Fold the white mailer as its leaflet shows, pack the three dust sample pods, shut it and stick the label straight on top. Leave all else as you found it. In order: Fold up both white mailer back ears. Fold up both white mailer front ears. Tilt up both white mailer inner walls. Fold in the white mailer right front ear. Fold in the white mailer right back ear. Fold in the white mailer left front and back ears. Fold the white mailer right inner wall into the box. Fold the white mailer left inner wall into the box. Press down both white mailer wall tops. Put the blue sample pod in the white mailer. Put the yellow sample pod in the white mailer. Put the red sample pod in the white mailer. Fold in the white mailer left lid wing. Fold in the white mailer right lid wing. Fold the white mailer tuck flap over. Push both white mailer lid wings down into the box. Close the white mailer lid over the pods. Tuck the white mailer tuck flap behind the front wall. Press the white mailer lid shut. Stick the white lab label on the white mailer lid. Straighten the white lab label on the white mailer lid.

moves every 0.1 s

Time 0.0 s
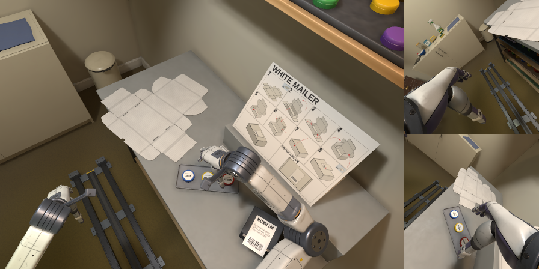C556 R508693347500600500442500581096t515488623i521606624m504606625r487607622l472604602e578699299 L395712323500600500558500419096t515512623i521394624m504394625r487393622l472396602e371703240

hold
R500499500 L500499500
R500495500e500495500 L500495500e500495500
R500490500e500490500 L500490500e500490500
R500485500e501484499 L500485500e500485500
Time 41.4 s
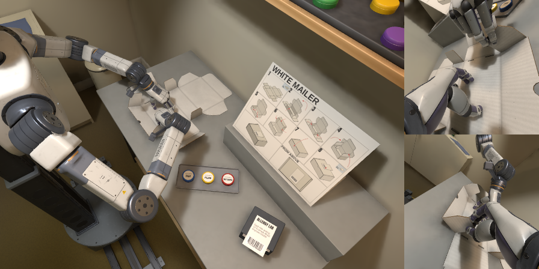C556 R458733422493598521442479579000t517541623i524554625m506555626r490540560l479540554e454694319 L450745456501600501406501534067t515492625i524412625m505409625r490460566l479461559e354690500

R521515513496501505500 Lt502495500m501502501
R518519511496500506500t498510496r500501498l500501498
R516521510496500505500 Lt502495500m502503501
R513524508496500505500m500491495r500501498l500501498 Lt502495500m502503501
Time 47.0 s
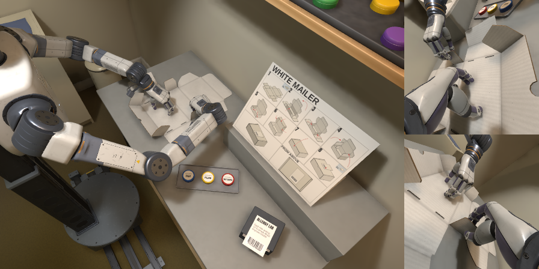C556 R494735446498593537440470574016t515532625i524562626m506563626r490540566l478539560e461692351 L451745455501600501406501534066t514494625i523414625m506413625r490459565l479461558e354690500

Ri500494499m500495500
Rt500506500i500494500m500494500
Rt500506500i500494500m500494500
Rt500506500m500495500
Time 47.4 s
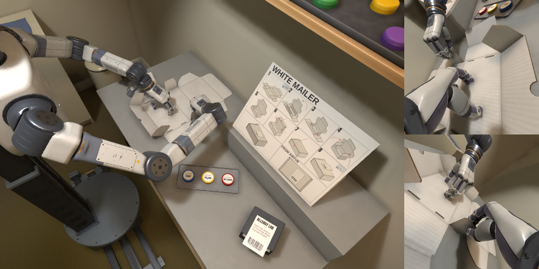C556 R494735446498593537440470574002t515539625i524555626m506556626r490540566l478539560e461692351 L451745455501600501406501534066t514494625i523414625m506413625r490459565l479461558e354690500

R501500501t500505499i500494499m500494499
R497497500499499498500t500506498i499497499m500498499
R493494498498499496500t501511496i498495498m500496498r500500498l501501498
R489492496497499495500t502517493i498493497m499495496r500500497e502497482
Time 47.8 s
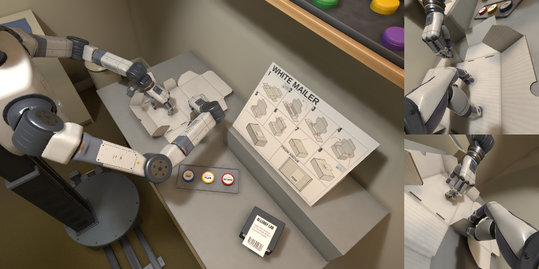C556 R492734446501594535438473574000t515540625i524554626m506554626r490541565l479539559e461692349 L451745455501600500406501534066t515494625i523414625m506413625r490459565l479461558e354690500

R487492494498500495500i498493497l501501497
R486493492498500495500t502516494i498492497m499493497r500500497
R485494492499501495500r500500497l500500498
R484495492499501494500m500494497l500500498
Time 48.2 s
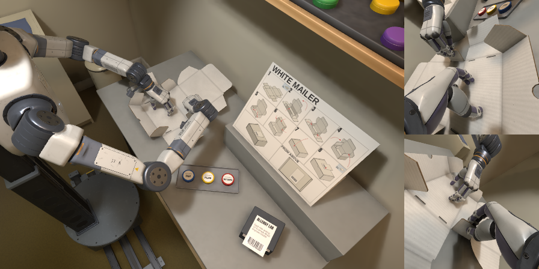C556 R488732442509594533437480575000t514540625i523554626m505553625r490541561l479540556e461692342 L451745455501600500406501535067t515495625i524414625m507413625r490459565l479461558e354690500

R484497492500501494500r500500497l500500498
R483499492499501493500
R482501492499502493500t503517494m500495498r500501497l500501498
R482504492498502492500
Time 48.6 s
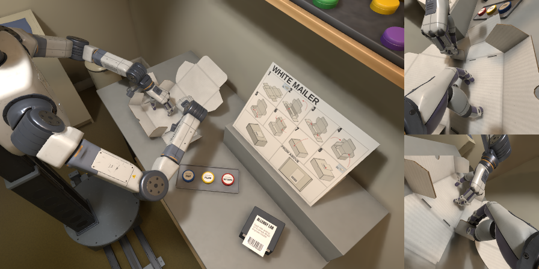C556 R482731439519593532437487577000t513540624i523554626m506553625r490541558l478541553e460693334 L451745455501600500406501535067t515496625i524413625m507413625r490459565l479461558e354690500

R482507492498502491500
R483510493498502491500t505517494r500501498l500501498
R483512494498502492500
R485514494498503492500
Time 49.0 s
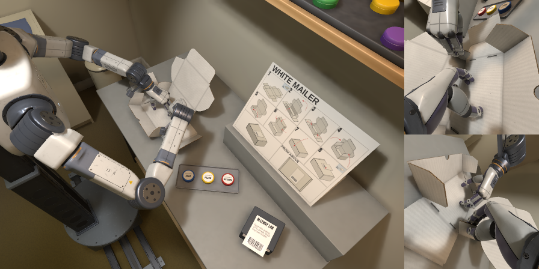C556 R477733436532590530439495579000t513541624i523554626m506553625r490542556l478542551e457694328 L450745455501600500406501535067t515495625i524413625m507413625r490459565l479461558e354690500

R486516495498503492500
R490513497
R495510499499500498500t506516494i498490496r500501499
hold
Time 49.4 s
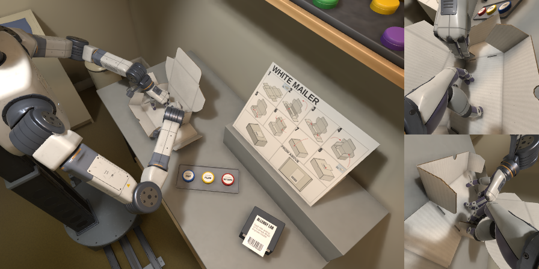C556 R474736435539588529440500580000t513541624i523555626m506553625r490542556l478542551e455695325 L450745455501600500406501535067t515495625i524413625m507413625r490459565l479461558e354690500

Lt500498500
hold
R500507498499501502500
R498509494499503505500
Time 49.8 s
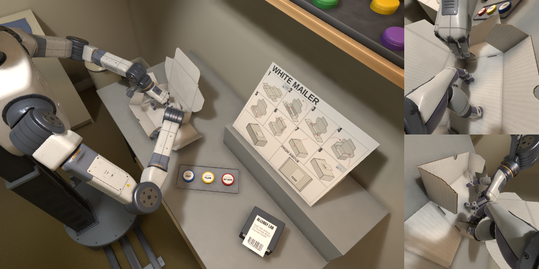C556 R474736435538588529441499581000t514541624i523555626m506553625r490543556l478542551e455695324 L450745455501600500406501535067t515495624i524413625m507413625r490459565l479461558e354690500

R495512492499504504500
R493515494499503500500
R493516497499502498500t506516494 L498510504
R495515499 L498504504
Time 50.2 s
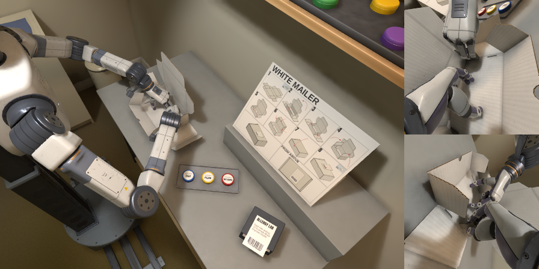C556 R472740432539588527444499583000t514541624i523554626m506554625r490543556l478542551e452696321 L450745455501600500406501535067t515495624i524412625m507412625r490459565l479461558e354690500

R498511500 L498489504
L499466503
L501457501t500501500r500500502l500500501
L500471500
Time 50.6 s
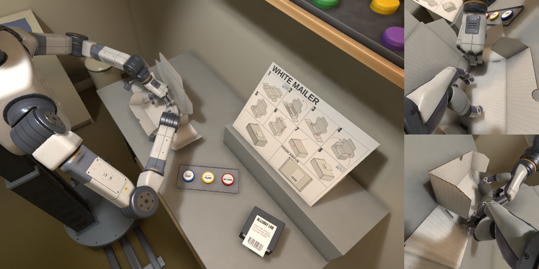C556 R471740432540588527444499583000t514541624i523554626m506553625r490543556l478542551e452697321 L450734455500600501406500534066t515494624i524412626m506412626r490460565l479461559e354687503

L500492501m500499500l500500501
hold
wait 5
Rt507516494 L501501500
hold
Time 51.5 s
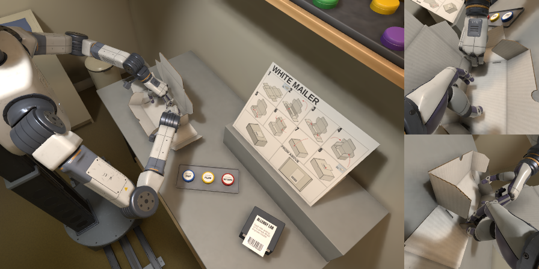C556 R471740432540588527444499583000t514541624i523554626m506553625r490543556l478542551e452697321 L450733455500600500406500534067t515494624i524412626m506412626r490459566l479461559e354686503

hold
L501501501
L501497501t500494500i500505500m500506500
L500478499499502500500t500488500i500512500m500512500
L497458499499505499500m500512500
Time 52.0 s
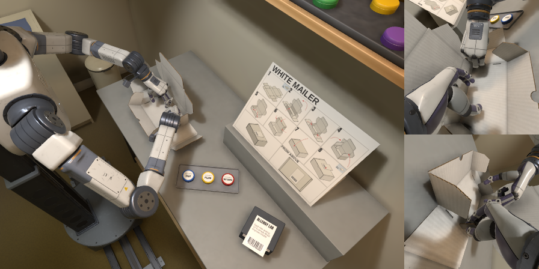C556 R471740433540588527444499583000t515540624i523553625m506553625r490543556l478542551e452697321 L450729455500600500406500535052t515487625i524420626m506419626r490459566l479461559e355685504

L487458504499510496500t500489500i500512500m500512500
L476474510498515493500t500490500i500513500m500513500
L470491515497518491500t500491500m500511500
L469497517496520491500t500492500m500506500
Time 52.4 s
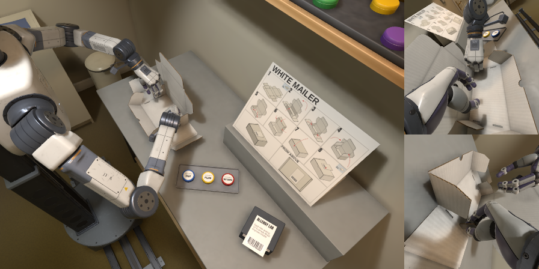C556 R471740433540588527444499583000t515540624i523553625m506553625r490543556l478542551e452697321 L441719459510599497416510553027t515475625i524434626m506434626r490459566l479461559e346679510

L469500517496520491500t500496500m500503500
L469500517497520491500t500500499i500502499m500502499
L468501517497519491500t500496499i499503499m500503499r500500499l500500499
L469502517497519491500t500498500i499500500m500500499l500500501
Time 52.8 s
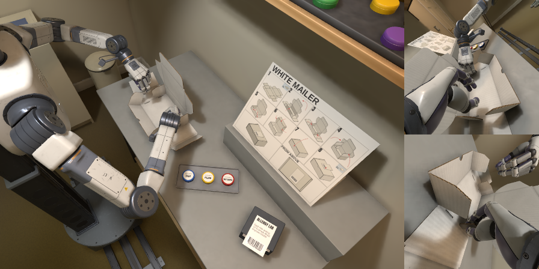C556 R471740433539588528444499583000t515540624i523553625m506553625r490543556l478542551e452697321 L429719464520597489434521572020t515472624i524437625m506437625r490459566l479461559e330676514

L472509516497518492500i500499500m500499500l500500501
Rm500496498 L477516513497515493500l500500501
L486522509498510496500e488504497
L495525504r500500501
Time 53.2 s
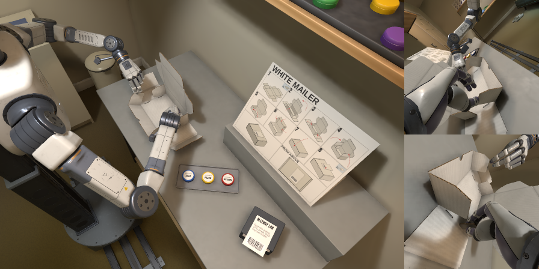C556 R471740433540588527444499583000t515540624i523553625m506553625r490543556l478542551e452697321 L421724468525595483449528581020t515471624i524435625m506435625r490459566l478461560e320676513

L500527502
L501526500500500500500
L500517500
hold
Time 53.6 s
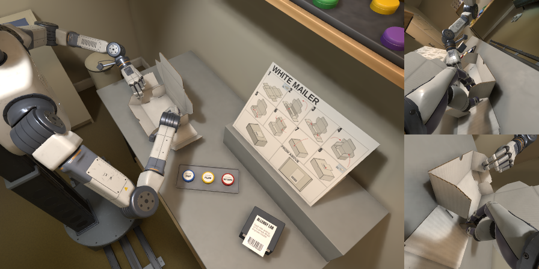C556 R471740433540588527444499583000t515540624i523553625m506553625r490543556l478542551e452697321 L421732468526595482449529581020t515471624i524435625m506435625r490459566l478461560e321679511

hold
hold
Lt500495500i500503500m500504500
hold
Lt500495500i500503500m500505500
